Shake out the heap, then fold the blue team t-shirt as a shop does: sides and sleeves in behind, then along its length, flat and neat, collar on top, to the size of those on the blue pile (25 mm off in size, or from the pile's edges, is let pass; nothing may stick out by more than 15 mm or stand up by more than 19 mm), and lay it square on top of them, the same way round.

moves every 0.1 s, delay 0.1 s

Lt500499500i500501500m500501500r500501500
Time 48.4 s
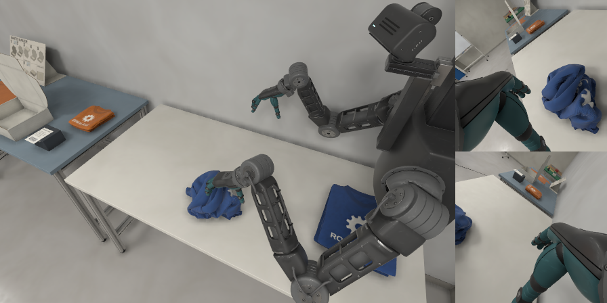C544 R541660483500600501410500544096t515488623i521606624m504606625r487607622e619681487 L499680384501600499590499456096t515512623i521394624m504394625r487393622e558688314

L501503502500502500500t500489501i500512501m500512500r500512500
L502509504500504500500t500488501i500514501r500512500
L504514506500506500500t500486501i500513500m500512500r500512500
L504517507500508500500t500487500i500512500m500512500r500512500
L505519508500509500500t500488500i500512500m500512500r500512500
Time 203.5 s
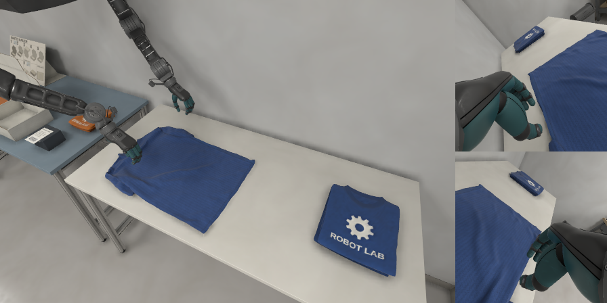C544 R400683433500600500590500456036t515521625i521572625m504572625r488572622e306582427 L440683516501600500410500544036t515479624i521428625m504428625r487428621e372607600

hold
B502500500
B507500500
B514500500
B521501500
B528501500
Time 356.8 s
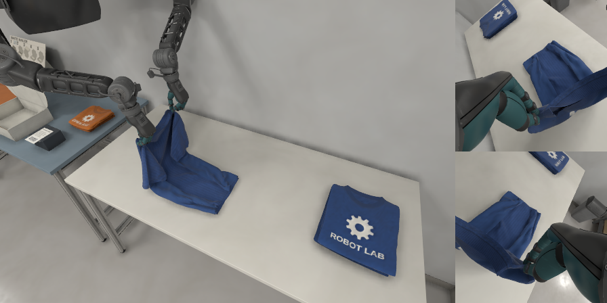C544 R415661435462591518581542460000t517541623i522551626m503546625r488546622e326586437 L439659485462591518418458540000t516464625i522451625m504452625r487453622e449561566

hold
hold
hold
hold
hold
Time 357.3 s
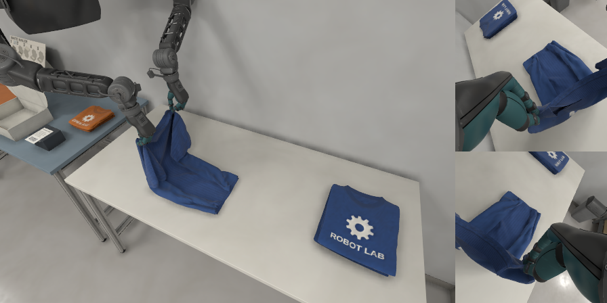C544 R415661435462591518581542460000t517541623i522551626m503546625r488546622e326586437 L439659485462591518418458540000t516464625i522451625m504452625r487453622e449561566

hold
hold
hold
hold
hold
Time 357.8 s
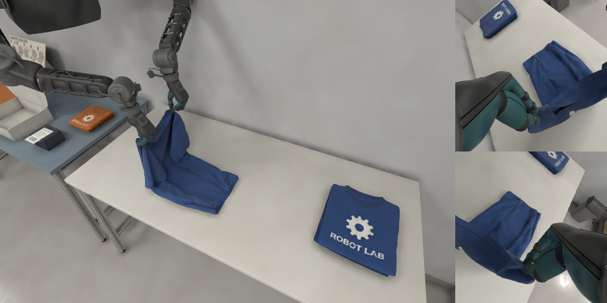C544 R415661435462591518581542460000t517541623i522551626m503546625r488546622e326586437 L439659485462591518418458540000t516464625i522451625m504452625r487453622e449561566

hold
hold
hold
hold
hold
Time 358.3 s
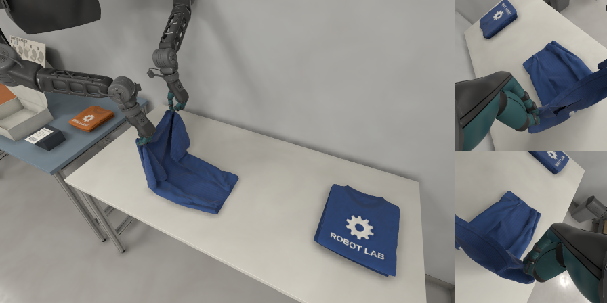C544 R415661435462591518581542460000t517541623i522551626m503546625r488546622e326586437 L439659485462591518418458540000t516464625i522451625m504452625r487453622e449561566

hold
hold
hold
hold
hold
hold
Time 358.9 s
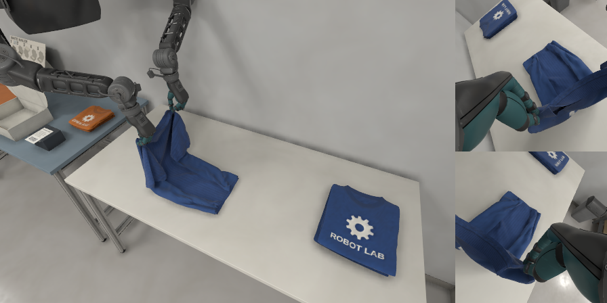C544 R415661435462591518581542460000t517541623i522551626m503546625r488546622e326586437 L439659485462591518418458540000t516464625i522451625m504452625r487453622e449561566

hold
hold
hold
hold
hold
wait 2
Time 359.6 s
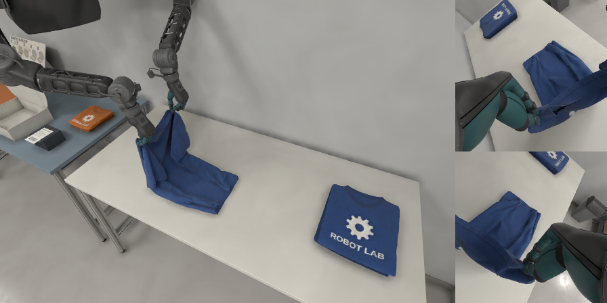C544 R415661435462591518581542460000t517541623i522551626m503546625r488546622e326586437 L439659485462591518418458540000t516464625i522451625m504452625r487453622e449561566

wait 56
R503498500501500500500 L502498499501500500500
R506496500501500501500 L504496497501500501500
R509495499 L507494495e500495496
R510494499500500502500 L508494495501500502500
R510493499501500502500 L507494494501500502500
